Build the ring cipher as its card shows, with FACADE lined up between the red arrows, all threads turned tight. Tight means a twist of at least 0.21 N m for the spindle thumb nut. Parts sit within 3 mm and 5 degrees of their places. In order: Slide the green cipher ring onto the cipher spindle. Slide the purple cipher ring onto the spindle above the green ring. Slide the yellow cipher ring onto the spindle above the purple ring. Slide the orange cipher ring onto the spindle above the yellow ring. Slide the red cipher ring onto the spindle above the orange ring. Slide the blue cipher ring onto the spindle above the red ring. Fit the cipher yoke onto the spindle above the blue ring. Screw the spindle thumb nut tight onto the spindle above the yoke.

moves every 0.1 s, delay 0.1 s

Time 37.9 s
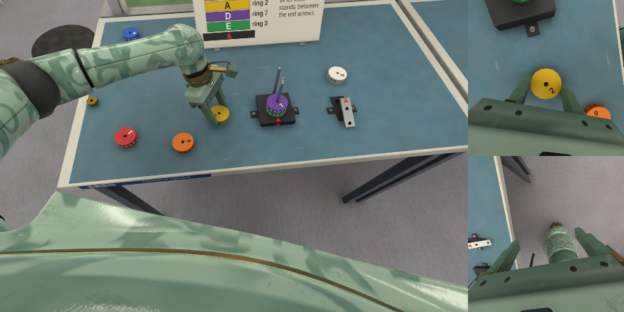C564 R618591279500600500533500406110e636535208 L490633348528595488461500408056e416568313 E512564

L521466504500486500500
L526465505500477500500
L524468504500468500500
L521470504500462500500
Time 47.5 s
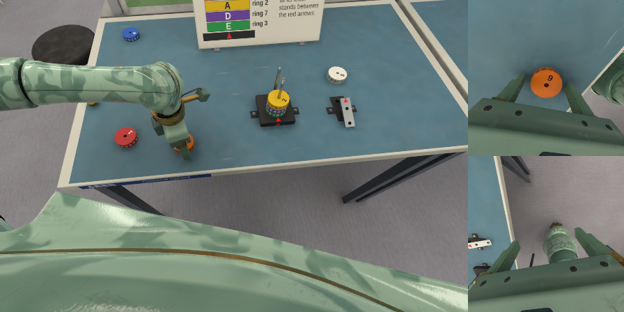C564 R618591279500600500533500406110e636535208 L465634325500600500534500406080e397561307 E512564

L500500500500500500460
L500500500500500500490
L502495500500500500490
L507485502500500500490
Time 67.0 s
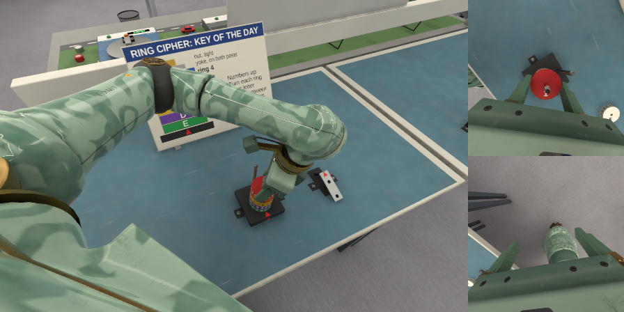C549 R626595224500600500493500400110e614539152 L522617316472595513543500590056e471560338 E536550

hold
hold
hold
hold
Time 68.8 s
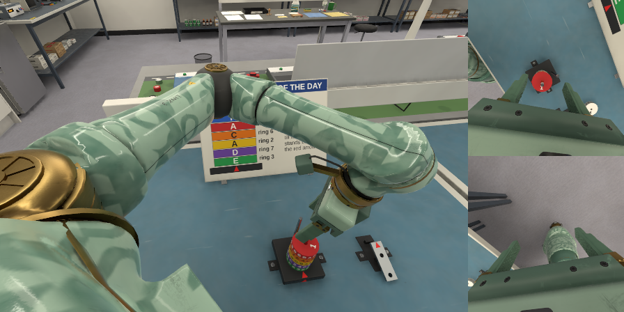C542 R622598197500600500473500404110e595542129 L537601311475595517554500584070e492547344 E548542

L464488537499468498500
L462492537499466498500
L461495536500466497500
L460498535501467497500
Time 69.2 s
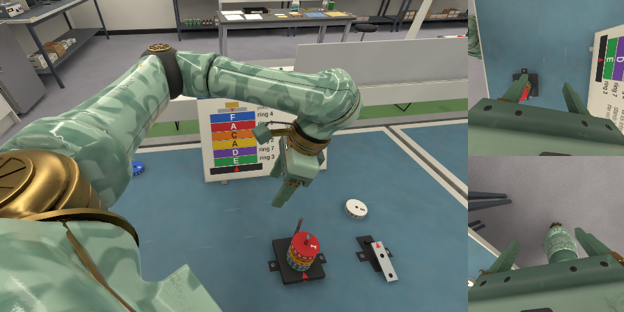C542 R622598197500600500473500404110e596542129 L520594329475597500502500600070e468541351 E548542

L459499534501467498500
L458500534501467498500
L458502533502467498500
L457504532502467498500
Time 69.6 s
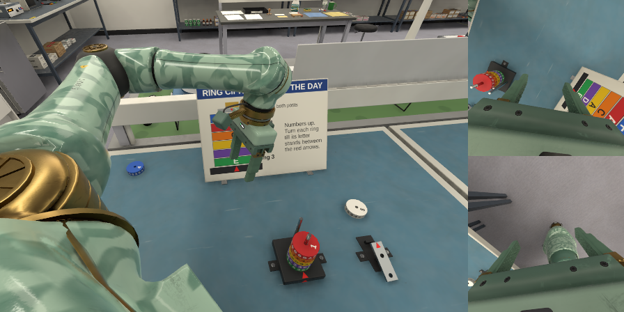C542 R622598197500600500473500404110e596542129 L502594344482598490453500588070e442540350 E548542

L457505531502467498500
L457507531503467499500
L456508531503467499500
L455509529503467499500
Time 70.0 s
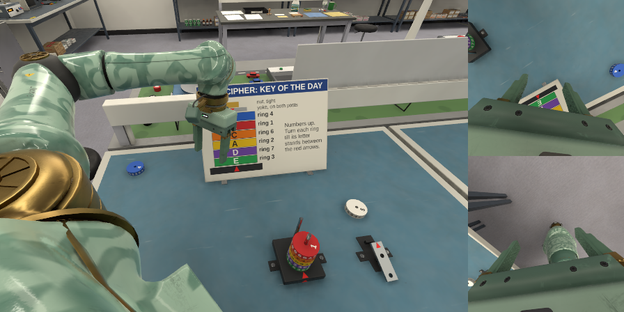C542 R622598197500600500473500404110e596542129 L483597359492599486415500553070e421541342 E548542

L455510529503467500500
L455511528504467500500
L455512527504467500500
L453514525504467501500
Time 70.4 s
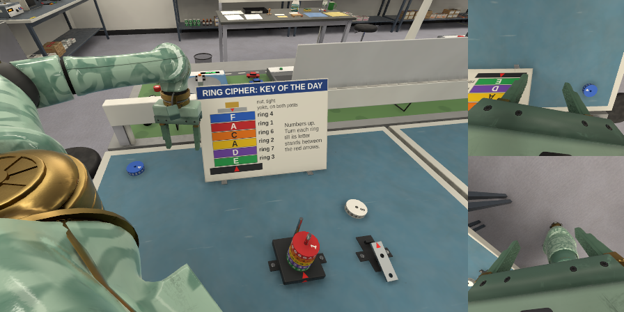C542 R622598197500600500473500404110e596542129 L462602371500599489400500504070e408541333 E548542

L453515525504467501500e484502486
L453517523503467501500
L453519521503467501500
L452521519503467502500
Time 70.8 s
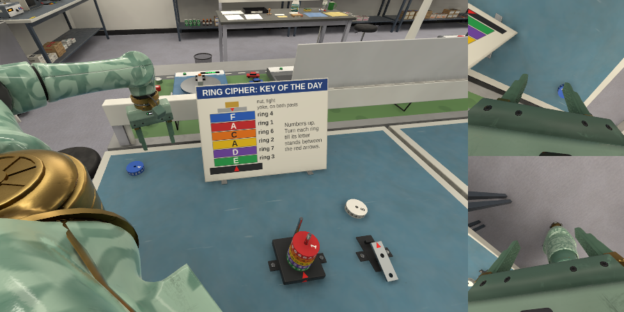C542 R622598197500600500473500404110e596542129 L441609382503600494412500453070e401540326 E548542

L453523517503468503500
L456524513503469503500
L461524509502472503500
L471519504501479502500
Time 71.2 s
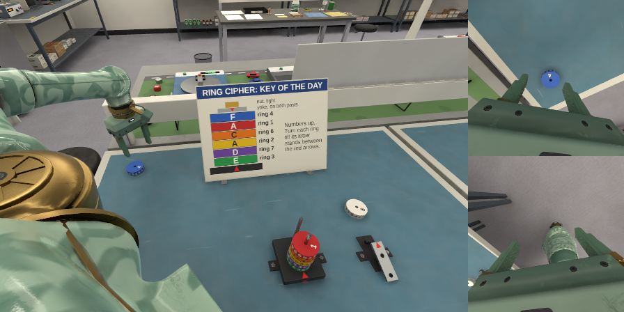C542 R622598197500600500473500404110e596542129 L421619389501600499444500417070e399540325 E548542

L482513502501486501500
L491507501501493501500
hold
hold
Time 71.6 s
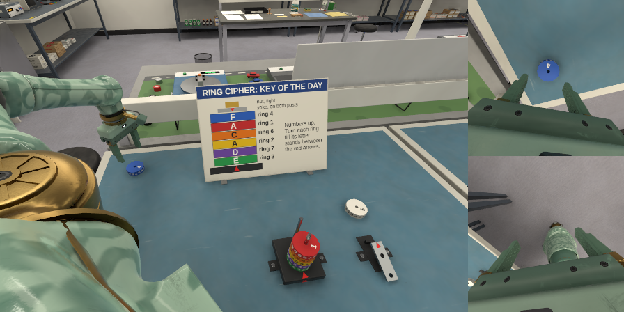C542 R622598197500600500473500404110e596542129 L414624390500600500460500408070e400540325 E548542

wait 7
L500500499
hold
hold
L500500500500491500510
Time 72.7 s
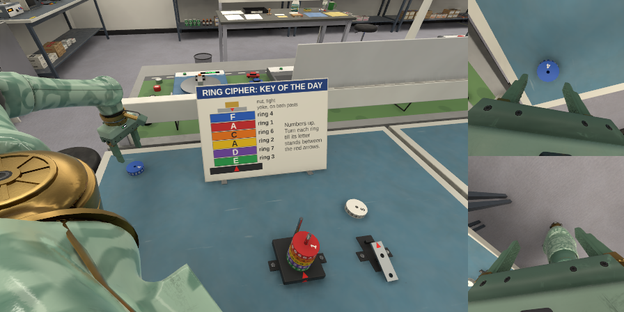C542 R622598197500600500473500404110e596542129 L414625390500600500460500408070e400540325 E548542

L500500500500481500500
L500500499500472500500e498503499
L500500499500466500500
L500500498500463500500
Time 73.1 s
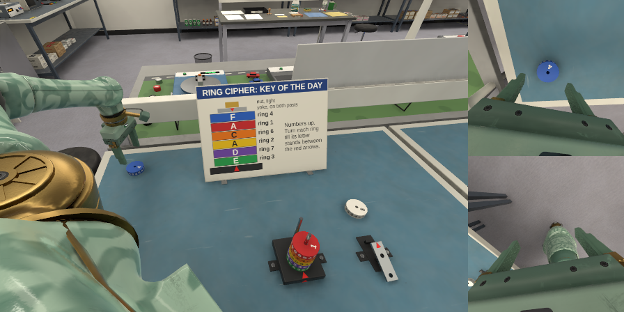C542 R622598197500600500473500404110e596542129 L414625390500600500492500400080e400541325 E548542

L500501498500462500500
L500500499500461500500
L500500499500461500500
L500500498500461500500
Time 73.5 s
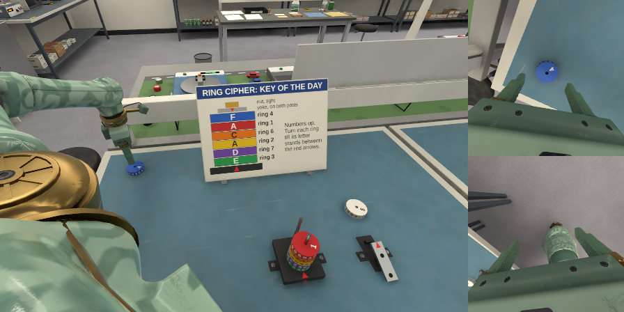C542 R622598197500600500473500404110e596542129 L414625389499600500543500410080e400540325 E548542

L500501498500462500500
L500504499500466500500
L500510499500472499500
L500520499500483500500
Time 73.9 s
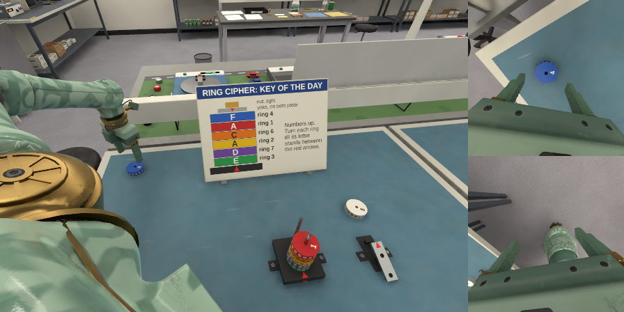C542 R622598197500600500473500404110e596542129 L414627389500600500587500451080e400539325 E548542

L500528499
L500525500
L499519500
L500514500
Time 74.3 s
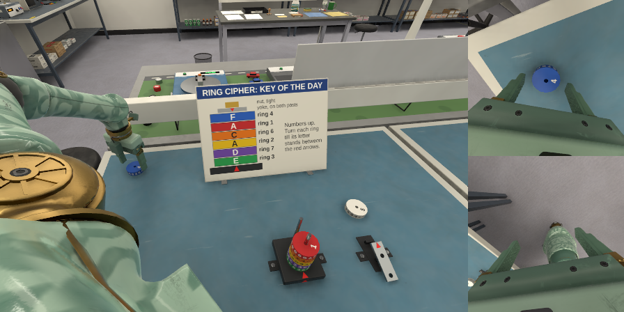C542 R622598197500600500473500404110e596542129 L414637388499600500592501460080e404541329 E548542

L500511500
L500506500
L499501500
hold
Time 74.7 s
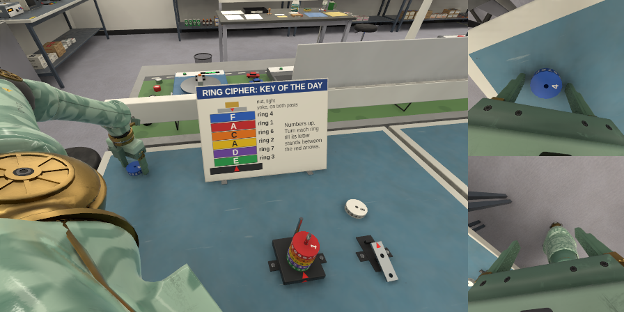C542 R622598197500600500473500404110e596542129 L414641388499600500592501460080e406543331 E548542

hold
L500500500500500500460
L500500500500500500460
L500500499500500500460
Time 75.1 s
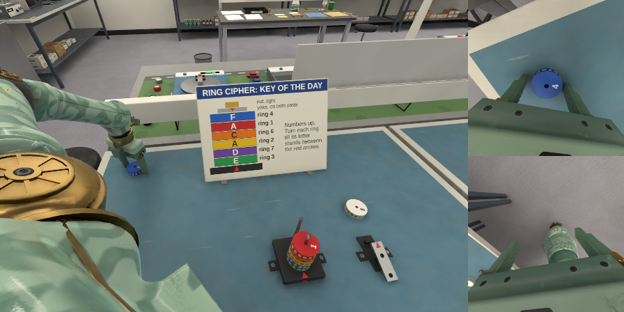C542 R622598197500600500473500404110e596542129 L414641389499600500592501460071e406543331 E548542

L500499499500500500490
L501498500500500500490
L506491500500500499490
L513484498500501499500
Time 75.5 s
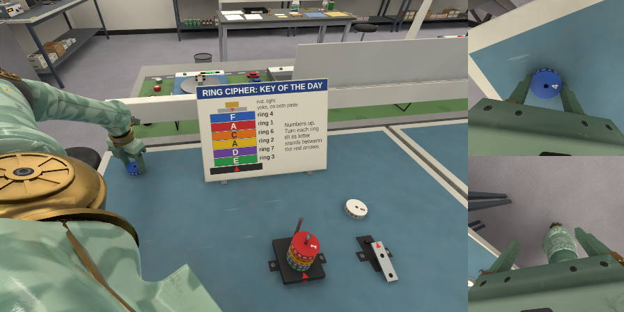C542 R622598197500600500473500404110e596542129 L414641388500600500592500460056e406543331 E548542

L527483494500506500500
L541485490500513500500
L547485486499521500500
L548485483499527500500e498501499
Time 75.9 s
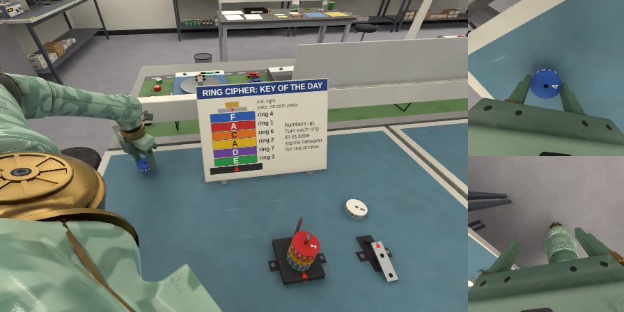C542 R622598197500600500473500404110e596542129 L426634386500600500587500451056e404541329 E548542

L547485480500529500500e499502500
L546485478500530499500e502501502
L545486477499530499500e504501504
L544487475499530500500
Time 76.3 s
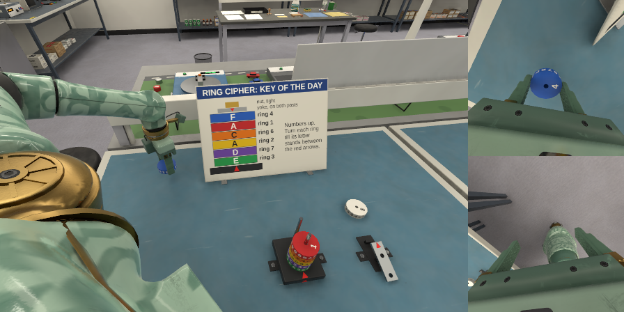C542 R622598197500600500473500404110e596542129 L446628378500600501558501419056e403541329 E548542

L544486474500530500500
L544485474500529500500
L543486473499529500500
L542487472499530500500
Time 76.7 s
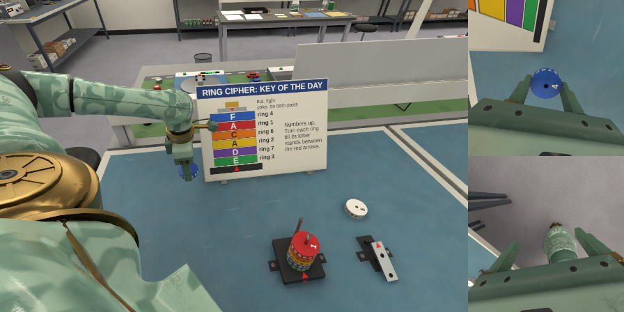C542 R622598197500600500473500404110e596542129 L469620365499600501510501400056e407542333 E548542

L542486471499530499500
L542486470499530499500
L541486469500530500500
L540486469500529500500e531502518
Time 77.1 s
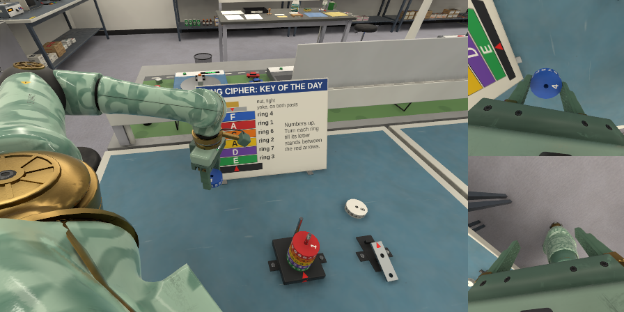C542 R622598197500600500473500404110e596542129 L485615353500600500469500405056e416544339 E548542

L540486468499530500500
L539487468499530500500
L538487467500530499500
L538487466500530499500
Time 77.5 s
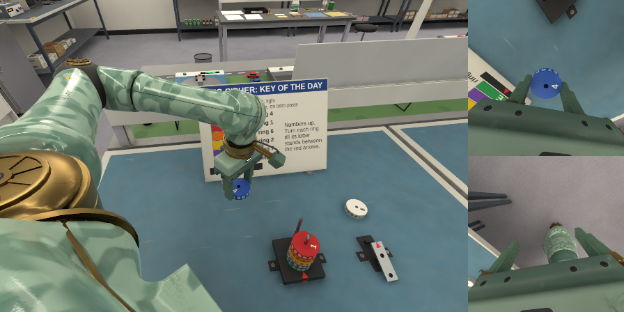C542 R622598197500600500473500404110e596542129 L503609339499600500430500429056e432545347 E548542

L537487465499529500500
L537487464499529500500
L536487463500530499500
L534487462500530499500
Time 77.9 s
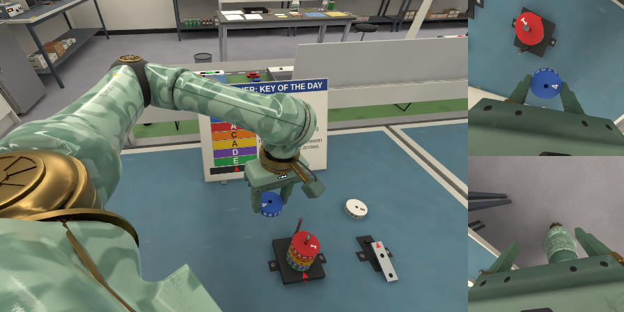C542 R622598197500600500473500404110e596542129 L522603322499600500404500474056e453545351 E548542

L532487462499529499500
L528489464499526500500
L521494472500520500500
L513498481500514499500
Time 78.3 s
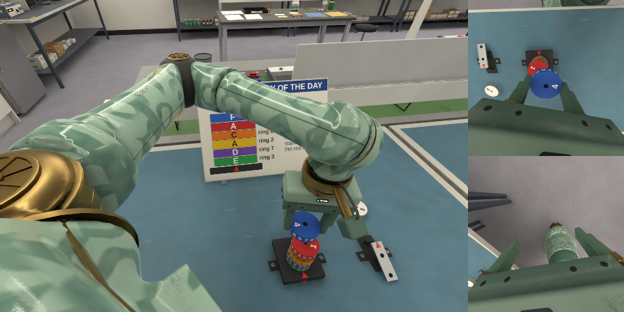C542 R622598197500600500473500404110e596542129 L535598305499600501401499516056e476544350 E548542

L506502490499507499500
L501505497
L500504500
hold
